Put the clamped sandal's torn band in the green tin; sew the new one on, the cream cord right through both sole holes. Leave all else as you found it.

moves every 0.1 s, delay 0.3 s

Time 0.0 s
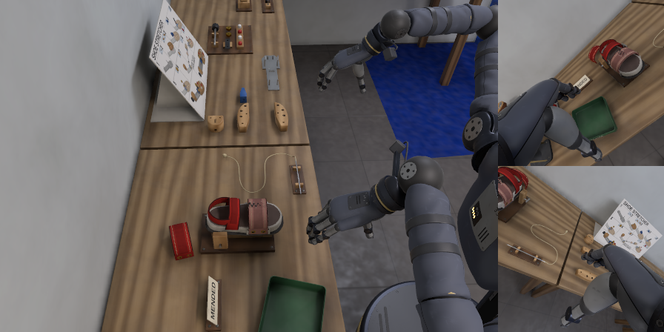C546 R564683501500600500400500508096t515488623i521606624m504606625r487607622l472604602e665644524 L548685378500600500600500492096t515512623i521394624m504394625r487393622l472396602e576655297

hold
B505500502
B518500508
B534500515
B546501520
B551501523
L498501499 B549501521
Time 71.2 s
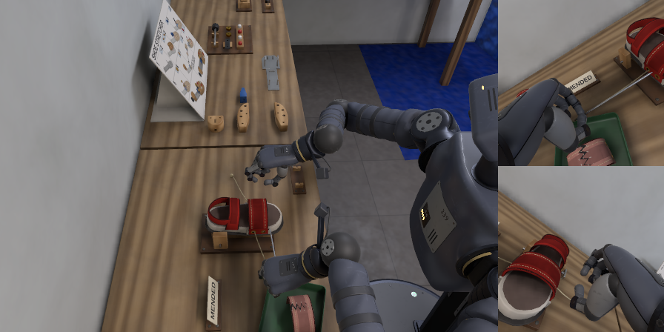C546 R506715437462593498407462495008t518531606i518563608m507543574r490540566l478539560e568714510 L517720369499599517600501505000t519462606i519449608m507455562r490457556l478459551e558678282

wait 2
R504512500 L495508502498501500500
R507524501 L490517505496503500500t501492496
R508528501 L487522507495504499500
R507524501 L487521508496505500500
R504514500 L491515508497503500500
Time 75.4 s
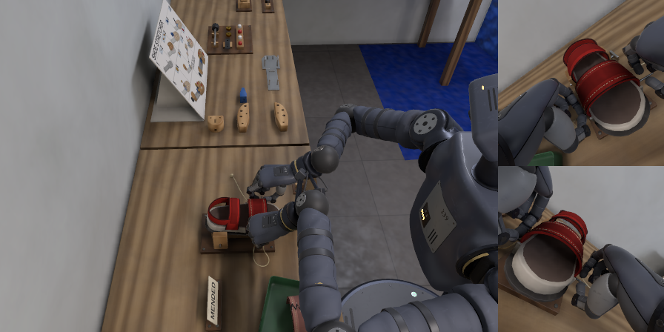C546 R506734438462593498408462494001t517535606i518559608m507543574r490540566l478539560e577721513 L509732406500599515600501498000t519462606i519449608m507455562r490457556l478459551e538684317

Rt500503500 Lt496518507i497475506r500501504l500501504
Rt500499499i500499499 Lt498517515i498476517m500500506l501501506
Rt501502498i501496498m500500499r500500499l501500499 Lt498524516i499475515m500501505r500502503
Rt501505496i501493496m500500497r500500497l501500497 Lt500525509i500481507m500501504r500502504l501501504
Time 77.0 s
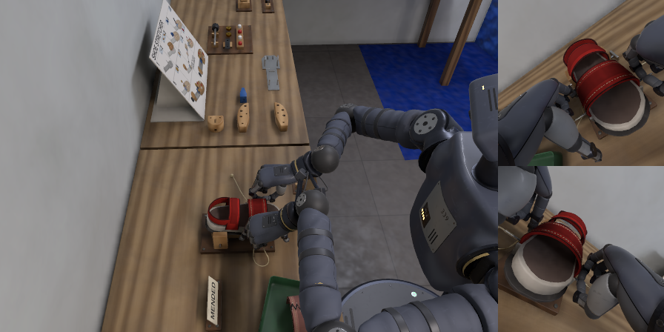C546 R506733438462593498408462494000t518539606i520551608m507544566r490540559l479540553e576720513 L509732406500599515600501498070t515513623i515399625m506457574r490460566l478461560e538684317

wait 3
L500494498
L500486495
L501479490500499501500
L504476485499499502500
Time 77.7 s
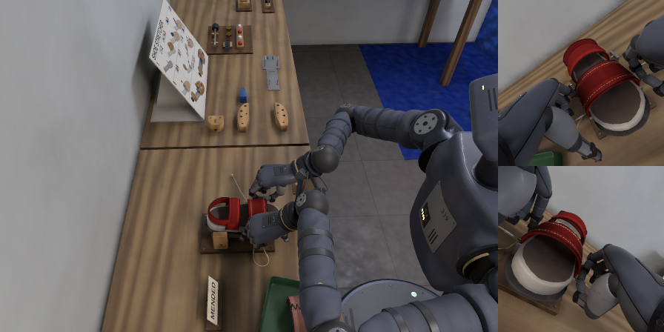C546 R506733438462593498408462494000t518538606i520550607m507544568r490541560l479540554e576720513 L509732406500599515600501498070t515513623i515399625m506457574r490460566l478461560e538684317

L507474477497498503500e506479482
L511472467495497504500
L513469461495497505500
L514469459495497506500
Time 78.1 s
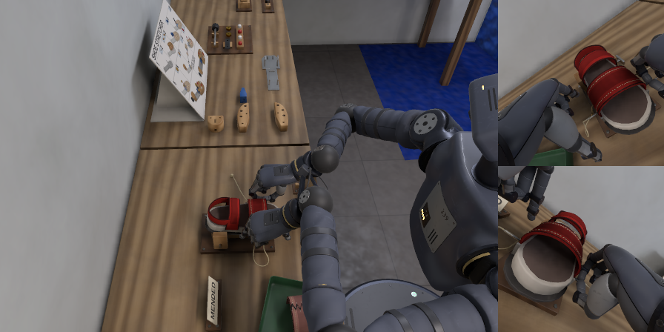C546 R506733438462593498408462494000t518538606i520550607m507544568r490541560l479540554e576720513 L509725402498599514600502499070t515513623i515399625m506457574r490460566l478461560e539680313

L514469460494497506500
Rl500500501 L513470462494497505500
L511475468495498504500
L508482477496498503500e512487485
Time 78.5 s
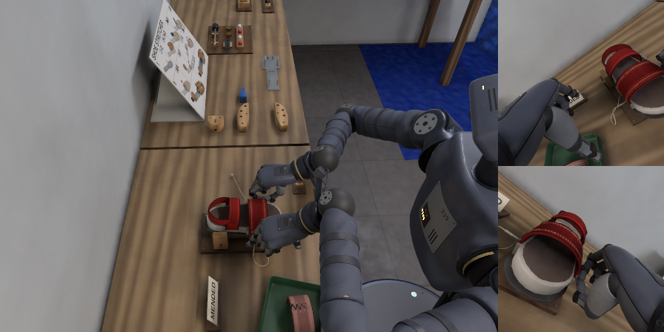C546 R506733438462593498408462494000t518538606i520550607m507544568r490541560l479540554e577720513 L515712386490599507599510503070t515513623i515399625m506457574r490460566l478461560e544671302

L504490487e508490490
L501496495
L500500499
hold
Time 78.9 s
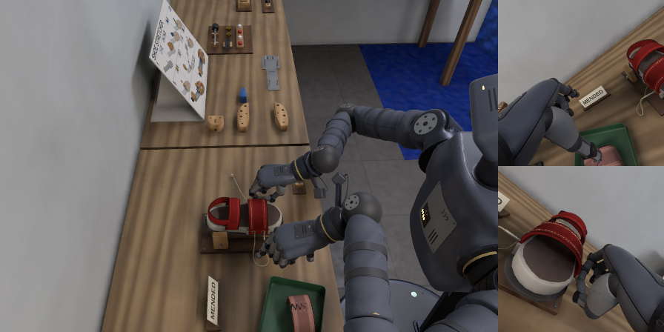C546 R506733438462593498408462494000t518538606i520550607m507544568r490541560l478540555e577720513 L520701373483599500598517505070t515513623i515399625m506457574r490460566l478461560e551665293

hold
hold
hold
hold
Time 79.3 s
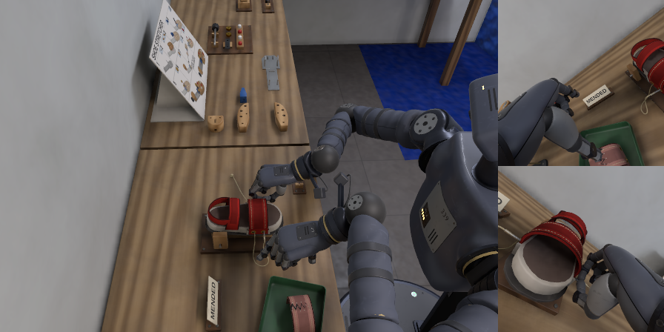C546 R506733438462593498408462494000t518538605i520550607m507544568r490541560l478540555e577720513 L520700371483599499598517506070t515513623i515399625m506457574r490460566l478461560e552664292

R500501509
R500500518 L500500500500500501500
R499500526
R498500531t500504498
R498499536t500504498i500497498l501500499
R499498540t500505498m500500499r500501499
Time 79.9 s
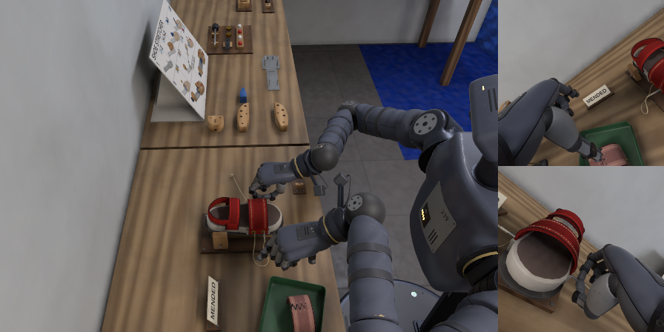C546 R506733441462593498408462494000t519538606i520551608m507544568r490541560l478540555e579719515 L520700371483599499598517506070t515513623i515398625m506457574r490460566l478461560e552664292

R499499542t500506498i500496498m500500498r500501498l500500498
R499498542t500506497i500495497m500500498
R503495541502502497500t500507497m500500498r499501498l500501498
R507491540503505494500t500508496i501494496m500500498
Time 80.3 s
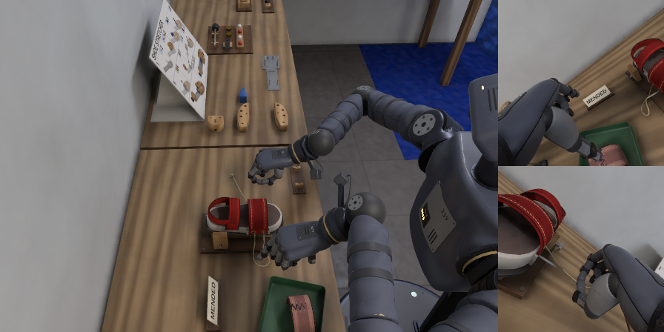C546 R505733456463593498407463494000t518539606i520549607m507544568r490541560l479540555e591709525 L520700371483598499598517506070t515513623i515398625m506457574r490460566l478461560e552664292

R510486539504507492500t500503499i500498499m500500497r500501497l500501498
R512485538505508491500t500501499i500500499m500500499r500500499l500500499
R512486539505507491500m500500501r500500501l501499501
R511488540504505493500i500499499m500500503r500499503l501499502
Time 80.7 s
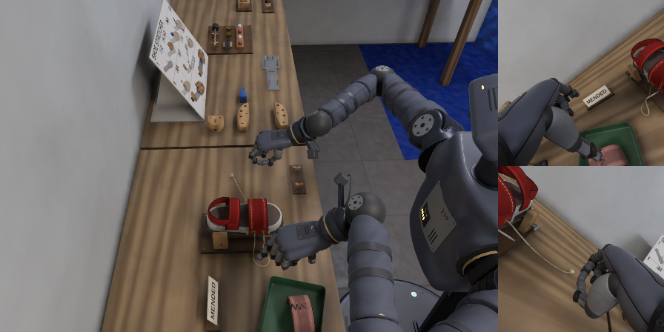C546 R506731473466594501406466496000t518539606i520550607m507544565r490542558l478541552e602696532 L520700372483598499598517506070t515513623i515398625m506457574r490460566l478461560e552664292

R509490542502503496500m500500503r500499503l501499502
R507492543501502498500l500500502
R506493544m500500502r500500501l500500501
R505494544e523477497
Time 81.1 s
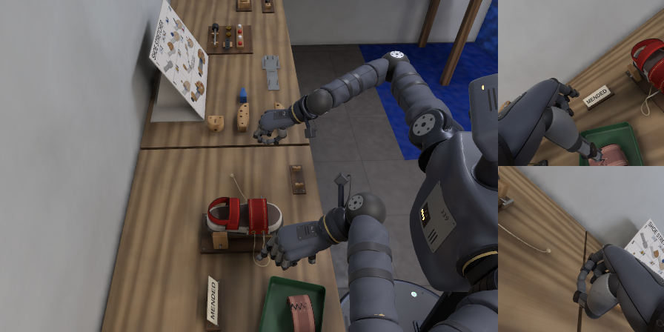C546 R510726491478597510403478504000t517539606i520551607m507544565r490542558l479541553e610684534 L520700371483598499598517506070t515513623i515398625m506457574r490460566l478461560e552664292

R505494544e519481496
R504494543e516482496
R505494542
R504494539
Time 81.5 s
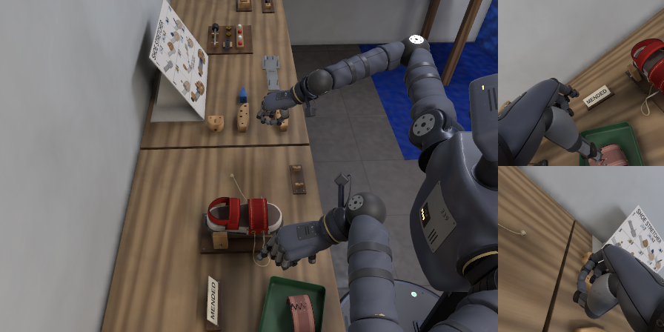C546 R513722509480597511402479505000t517539606i519551607m507544568r490542560l478541554e620672534 L520700371483598499598518506070t515513623i515398625m506457574r490460566l478461560e552664292

R503496531
R503497523
R502498518
R502497515
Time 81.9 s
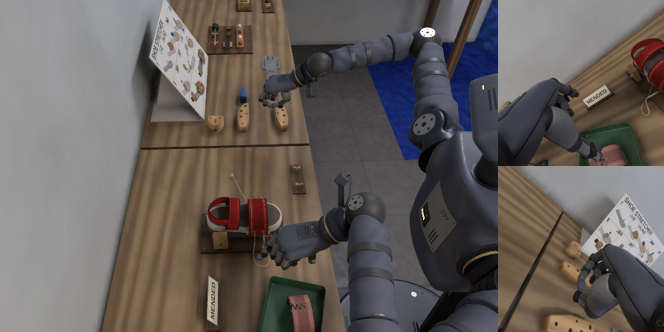C546 R514720527480597511402479505000t517539606i519551607m507544568r490542560l478541554e626665532 L520700371483598499598518506070t515513623i515398625m506457574r490460566l478461560e552664292

R501498509
hold
hold
hold
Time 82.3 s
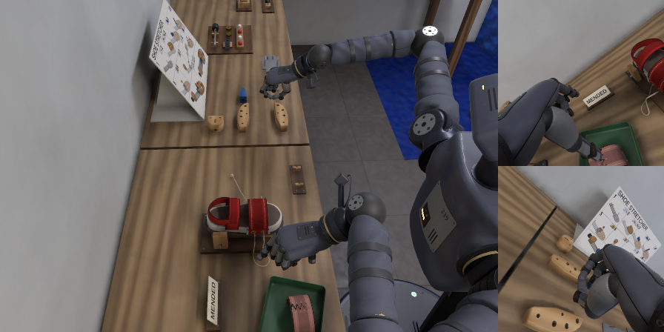C546 R515719536480597511402479505000t517539606i519551607m507544568r490542560l478541554e627664532 L520700371483598499598517506070t515513623i515398625m506457574r490460566l478461560e552664292

hold
hold
hold
hold
hold
Rt500502499i500498499
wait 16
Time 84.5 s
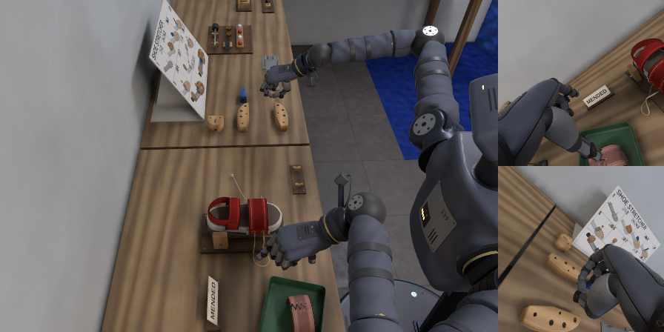C546 R515719537480597511402479505000t517539606i519551607m507544568r490542560l478541554e627664532 L520700371483598499598517506071t515513623i515397625m506457574r490460566l478461560e552664292

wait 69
R499501487r500500501l501500501
R498502472499499501500t501499500i500502500m500500502r500500502
R497502457499498503500t500494502i499508501m500499504l500500502
R496502448499498503500t500492501i498511500m499500505r500500502l500500503
R496503443498497503500t500493501i499509500m499499503r500500502l500500502
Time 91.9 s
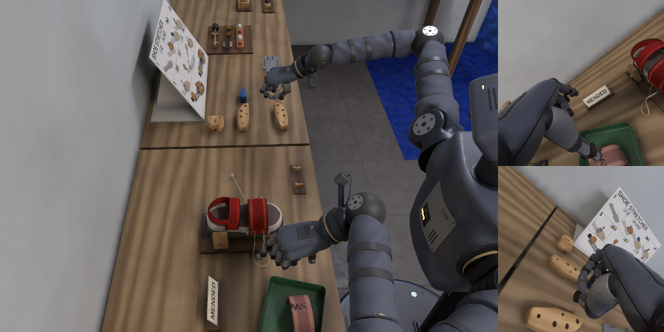C546 R515719533480597511402479505000t517539606i519551607m507544568r490542561l479540555e627664532 L520700372483598499598518506071t515513623i515396624m506457574r490460566l478461560e552664292

R496503441498497503500t500497499m500500502r500500502l500500502
R496504441498498503500r500500502
R495504441498498503500l500499501
R495503441498497504500m500500501r500499501
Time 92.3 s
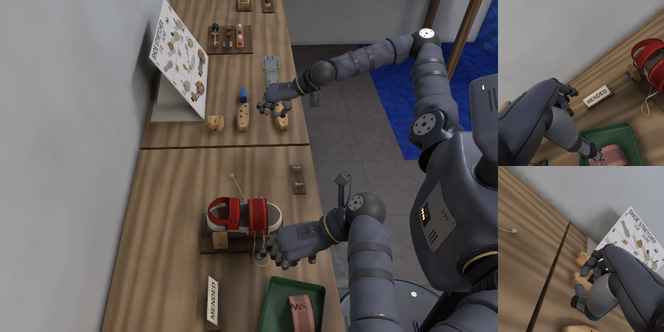C546 R514720511475597508403475502006t517531607i518562607m506543573r490542563l478540558e625666532 L520700371483598499598517506071t515513623i515396624m506457574r490460566l478461560e552664292

R496503442498497504500r500499501
R496503442498498503500l501499501
R495504441498498503500
R495504441498497503500r500500501e449547484
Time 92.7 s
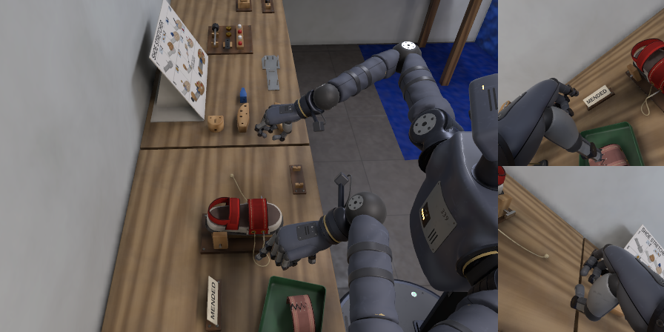C546 R512721485470595505405470499007t517531606i518563608m506543574r490541565l478539559e615678534 L520700371483598499598517506071t515513623i515396624m506457574r490460566l478461560e552664292

R496504442498497503500
R496504445499498503500
R496506450499498502500
R495510461499498502500
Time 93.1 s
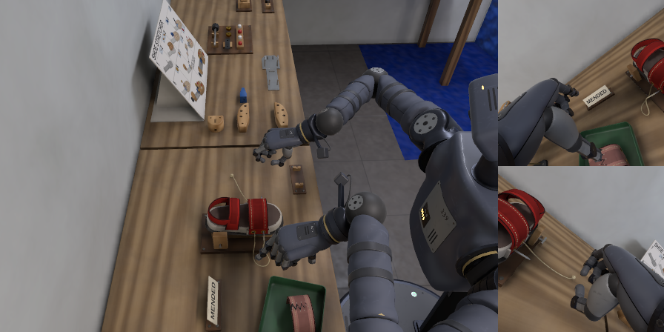C546 R511723463466594501406466498007t517531606i518563608m506543574r490540566l479539560e596698530 L520700372483598499598518506071t515513623i515396624m506457574r490460566l478461560e552664292

R494514473
R494516483
R494516489
R495514494
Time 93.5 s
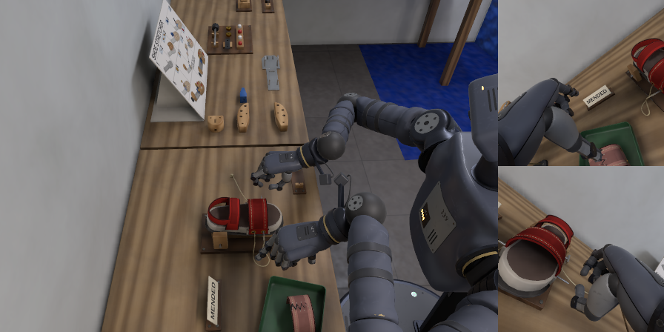C546 R509726441462593498407462495007t517531606i518563608m506543574r490540566l479539560e578713517 L520700371483598499598517506071t515513623i515396624m506457574r490460566l478461560e552664292

R496511498
R498506500
hold
R500500500
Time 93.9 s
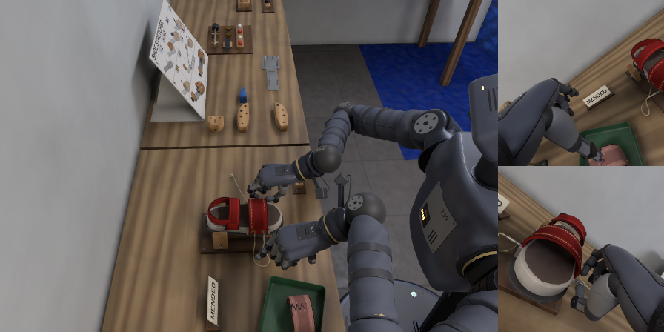C546 R507732437463593498407463495007t517531606i518563608m506543574r490540566l479539560e575719512 L520700371483598499598517506071t515513623i515396624m506457574r490460566l478461560e552664292

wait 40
Rt500504500i500495500
R500499501
Rt500504500i500495500
R500499500i500495500
Ri501495500
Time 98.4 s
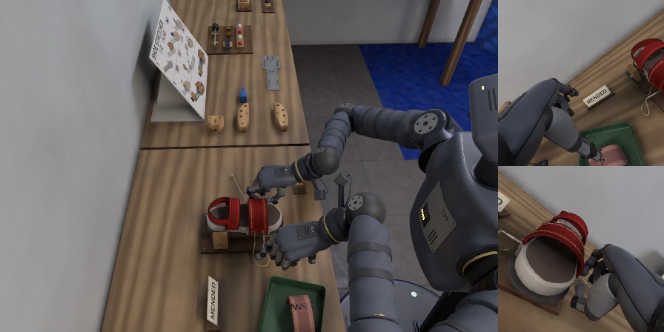C546 R506733437462593498407462495005t517532606i518562608m506543574r490540566l479539560e575720512 L520700371483598499598517506071t515513623i515396624m506457574r490460566l478461560e552664292

Rt500502500i501495500
Rt500502501i500496500
Rt500503500i500497500
Rt500501500i500499500
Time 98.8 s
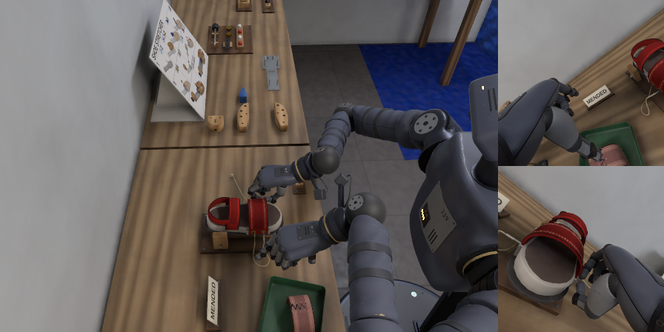C546 R506733437462593498407462495000t517536606i519555608m506543574r490540566l479539560e575720512 L520700371483598499598517506071t515513623i515396624m506457574r490460566l478461560e552664292

Rt501502498i501497498m500500499r500500499l500501499
Rt501505497i501494496m500500497r500500497l500500498
Rt501507496i502492495l501500497
Rt500504498i501495497m500500497r500500497l501500497
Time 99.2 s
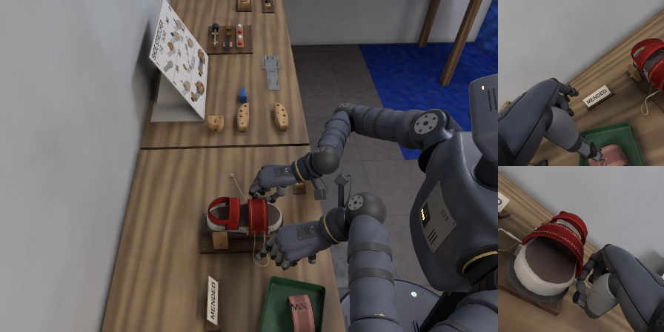C546 R506733437462593498407462495000t517538607i519552609m506543574r490540566l479539560e575720512 L520700371483598499598517506071t515513623i515396624m506457574r490460566l478461560e552664292

Rt500502499i500497498m500500497r500500497
Rm500500497l500501498
Rr500501498
hold
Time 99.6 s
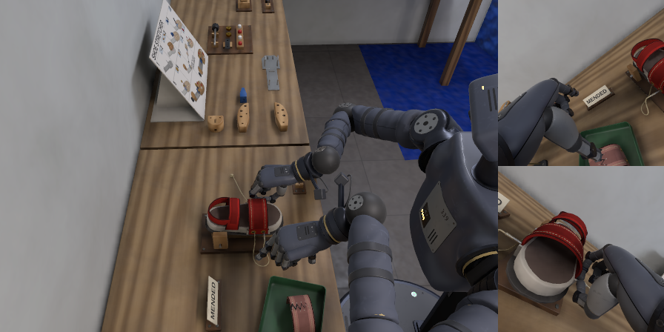C546 R506733437462593498407462495000t518539606i521551607m507543571r490540563l479539557e575720512 L520700371483598499598518506071t515513623i515396624m506457574r490460566l478461560e552664292

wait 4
R500499504
R499499509
R499499513e509490511
R499499514
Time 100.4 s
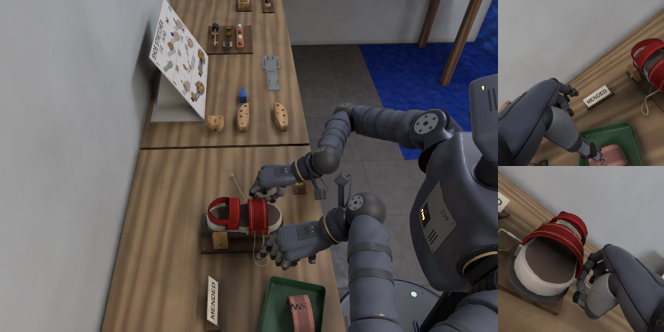C546 R506733437462593498407462495000t518538606i520551608m507543568r490541560l479540555e575720512 L520700371483598499598518506071t515513623i515396624m506457574r490460566l478461560e552664292

R499499509
R500500503
hold
R500500500
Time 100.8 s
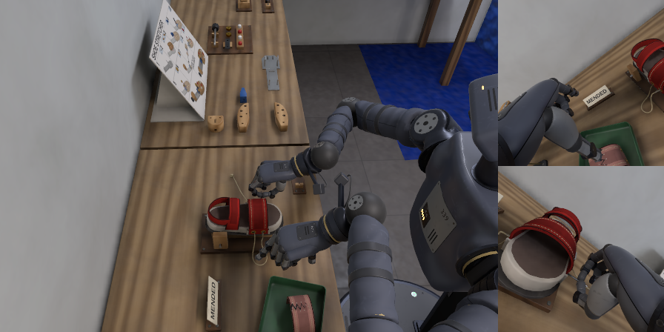C546 R506733442462593498407462495000t518538606i520551608m507543568r490541560l479540555e578716516 L520700371483598499598518506071t515513623i515396624m506457574r490460566l478461560e552664292

hold
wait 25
R500500509
R500499520
R499499531
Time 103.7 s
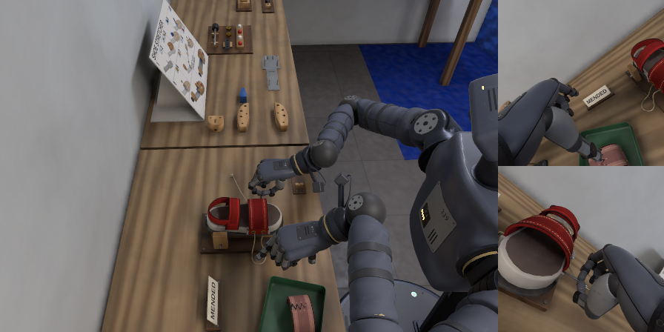C546 R506733442462593498407462495000t518538606i520551608m507543568r490541560l479540555e579716517 L520700371483598499598517506071t515513623i515396624m506457574r490460566l478461560e552664292

R499499537
R499500540t501503499i500496498
R499499541
R502496541501502498500
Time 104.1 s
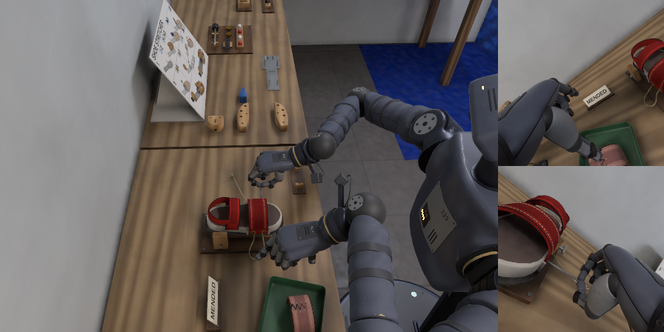C546 R505733452463593498407463495000t518538606i520551608m507543568r490541560l479540555e585711522 L520700371483598499598517506071t515513623i515396624m506457574r490460566l478461560e552664292

R505494540502503496500
R509489539504505493500
R512486539505507490500
R512485540505507491500t501505498m500501499
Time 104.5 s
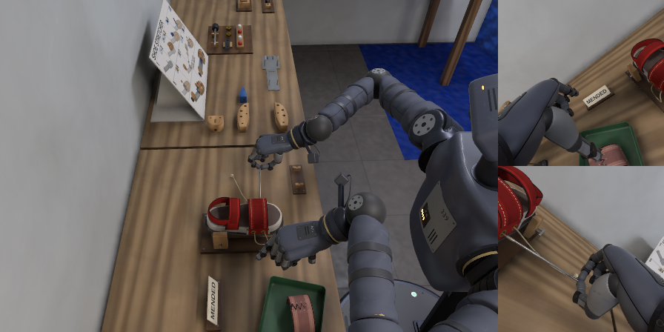C546 R505732470464593500407464496000t518538606i519551608m507543568r490541560l479540555e598699530 L520700371483598499598517506071t515513623i515396624m506457574r490460566l478461560e552664292

R511487541504506492500i501495497r499500499l500501499
R510490542503504495500t501506497i501494496m500501498r499501498
R507491544502502497500
R506493545t502507496i502493495m500500498r500501498l500500498
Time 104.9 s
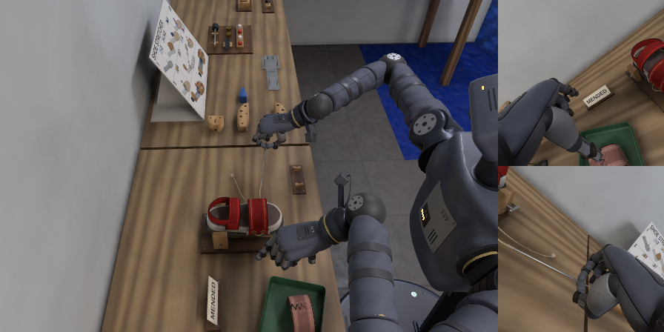C546 R510726487476597509403476503000t518538606i519551608m507544568r490541560l479540555e607688534 L520700371483598499598517506071t515513623i515396624m506457574r490460566l478461560e552664292

R505493545
R505494545t502508496i502492495m500500498r500501498l500501498e520479496
R505494544e517483496
R505493543e513486496
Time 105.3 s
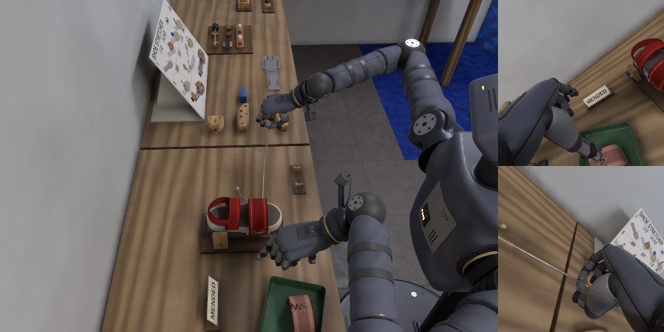C546 R512723506480597512402480505000t518538606i519551608m507544565r490542558l478541553e617676534 L520700371483598499598517506071t515513623i515396624m506457574r490460566l478461560e552664292

R505494541e511489497
R504496533
R503497525t501508496m500501499r500500499
R502497519
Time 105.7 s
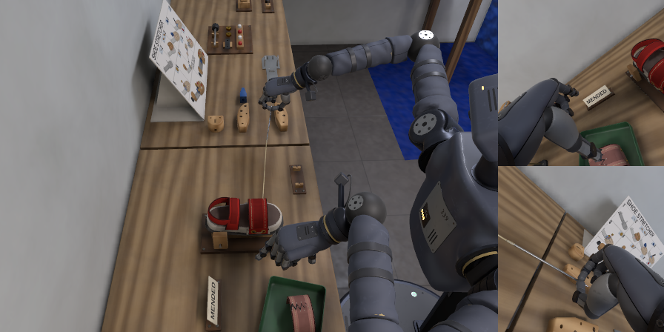C546 R514720525480597512402480505000t518538606i519551608m507544564r490543557l478542551e625668533 L520700371483598499598518506071t515513623i515396624m506457574r490460566l478461560e552664292

R502498515
R501498510
hold
hold
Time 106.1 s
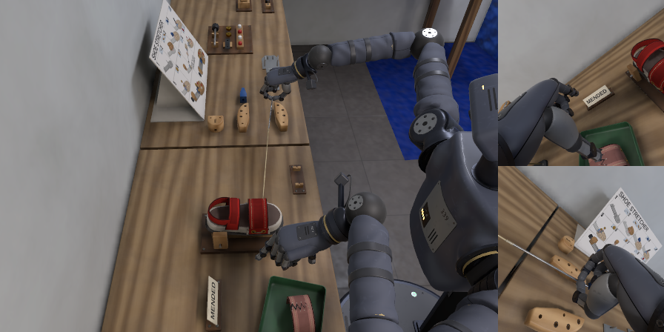C546 R515719534480597511402480505000t518538606i519551608m507545563r490543556l478542551e627666532 L520700371483598499598517506071t515513623i515396624m506457574r490460566l478461560e552664292

hold
hold
hold
hold
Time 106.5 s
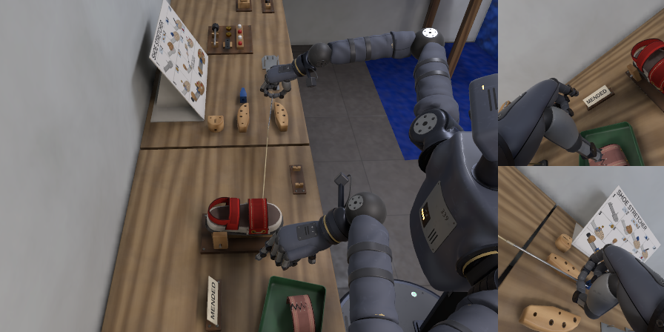C546 R515718537480597512402480505000t518538606i519551608m507545563r490543556l478542551e627666532 L520700371483598499598517506071t515513623i515396624m506457574r490460566l478461560e552664292

hold
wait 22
R502504488499500495500
R503508474498499490500
R503511462497498486500
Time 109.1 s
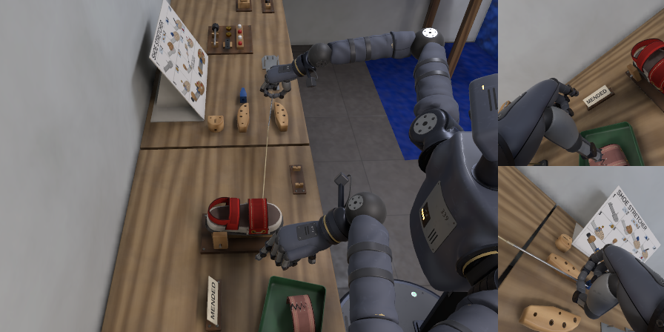C546 R515718537480597512402480505000t518538606i519551608m507545563r490543556l478542551e627666532 L520700371483598499598517506071t515513623i515396624m506457574r490460566l478461560e552664292

R504512455496498483500
R505513453495498482500
R505514453495497482500
R505515453496497482500t500508497i502491494
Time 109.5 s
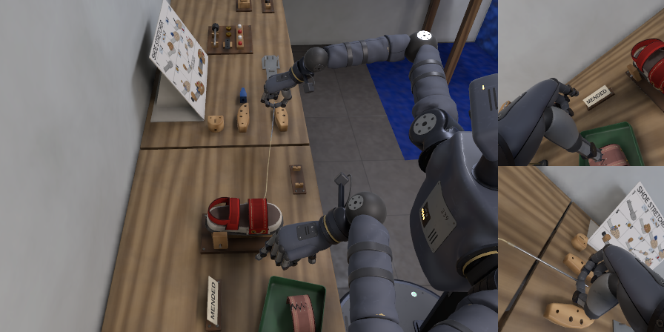C546 R517722525495600509400495504000t518538606i519551608m507545563r490543556l478542551e624669533 L520700371483598499598518506071t515513623i515396624m506457574r490460566l478461560e552664292

R504514453496497482500
R505514453496498482500
R507515455496498482500
R516515466497498486500
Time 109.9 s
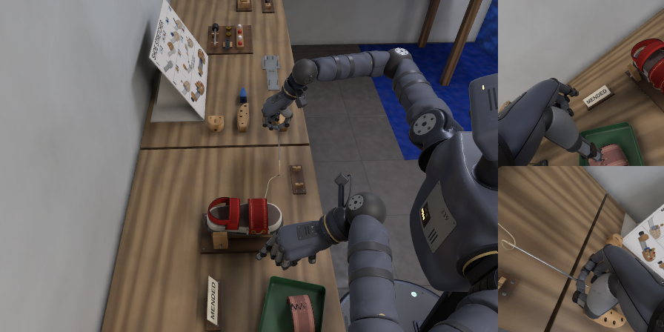C546 R521728504521598503402521500000t518539606i519551608m507545563r490543556l478542551e610683534 L520700371482598499598518506071t515513623i515396624m506457574r490460566l478461560e552664292

R524514480498499492500
R528513492
R525510498499500499500
R515505500
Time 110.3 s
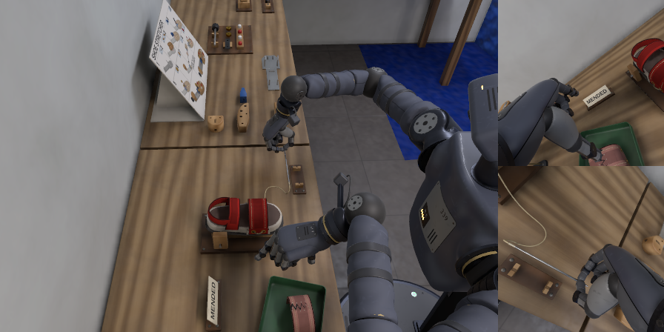C546 R527734488542591500409542495000t518539607i519551608m507545563r490543556l478542551e595698530 L520701371483598499598517506071t515513623i515396624m506457574r490460566l478461560e552664292

hold
R500500500
hold
hold
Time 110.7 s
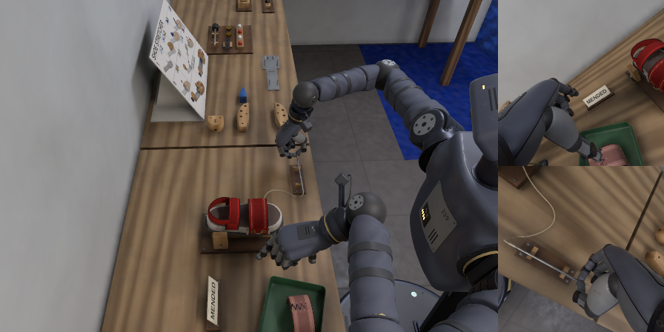C546 R535738487544590499410544495000t518539607i519551608m507545563r490543556l478542551e603693532 L520700372482598499598518506071t515513623i515396624m506457574r490460566l478461560e552664292

hold
hold
hold
hold
R500500500
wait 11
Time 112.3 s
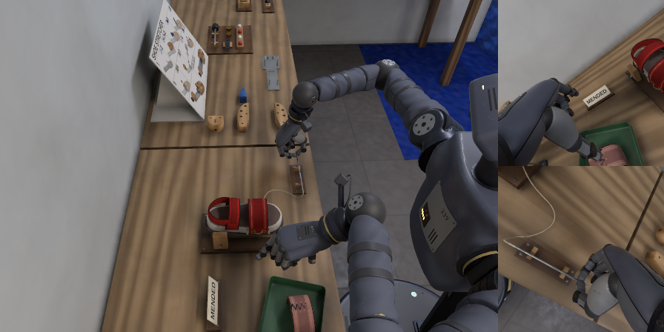C546 R535738487544590499410544495000t518539607i519551609m507545563r490543556l478542551e603693532 L520700371483598499598517506071t515513623i515396624m506457574r490460566l478461560e552664292

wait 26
Rt499507496i502490492
hold
hold
hold
hold
hold
hold
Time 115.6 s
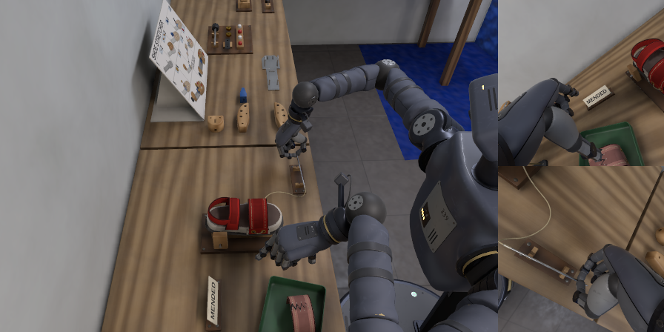C546 R535738487544590499410544495000t518539607i520551608m507545563r490543556l478542551e603693532 L520700371483598499598517506071t515513623i515396624m506457574r490460566l478461560e552664292

R500505501501502500500
R500510501502504500500
R500513501
R500512500501501500500
R500511500
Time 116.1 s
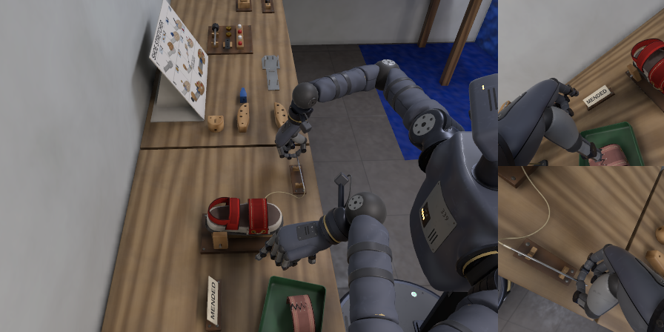C546 R535739487544590499410544497000t518539607i520551608m507545563r490543556l478542551e603693532 L520700371483598499598517506071t515513623i515396624m506457574r490460566l478461560e552664292

R500510500
R500507500
hold
hold
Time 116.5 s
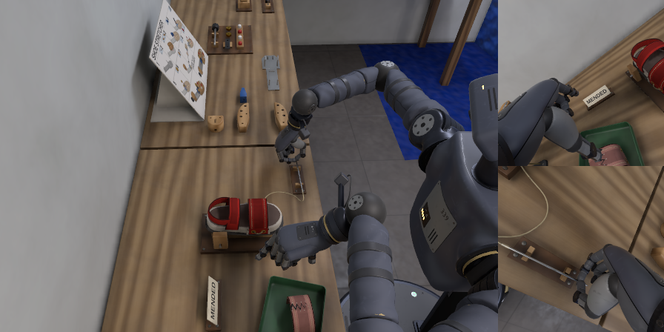C546 R535744487544590499410544499000t517538606i520551608m507545563r490543556l478542551e603694532 L520700371483598499598517506071t515513623i515396624m506457574r490460566l478461560e552664292

hold
hold
hold
hold
hold
hold
hold
hold
hold
hold
hold
hold
Rt501507497
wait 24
Rt502507497
hold
hold
hold
hold
hold
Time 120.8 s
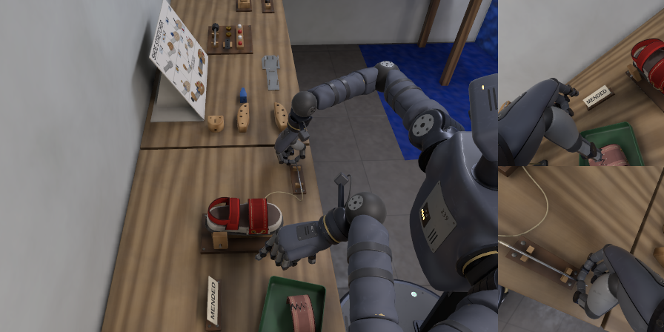C546 R535745487544590499410544499000t517538606i520551608m507545563r490543556l478542551e603694532 L520700371483598499598517506071t515513623i515396624m506457574r490460566l478461560e552664292

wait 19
Rt503507497
hold
hold
R501500500500501500500
R501500500501503500500
hold
R500500500502501500500
R500500500502500500500
hold
